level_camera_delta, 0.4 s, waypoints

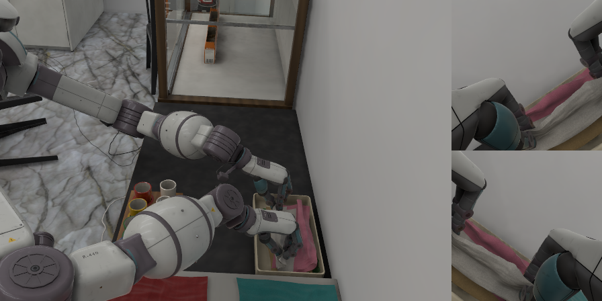R 195 868 776, 29 96 2, 95 -29 7, 0, tips 19 45 153, 25 64 154, 6 62 154. L 196 869 955, 29 96 -2, -96 29 6, 0, tips 23 -47 155, 31 -64 155, 6 -60 154. Base. Camera 927, 3 58 81, 100 -5 0

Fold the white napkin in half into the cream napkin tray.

R488508500499501507500t505526490i503482492m501493496 L490508501501501506500t502467486i497521490m501507496 B500500500
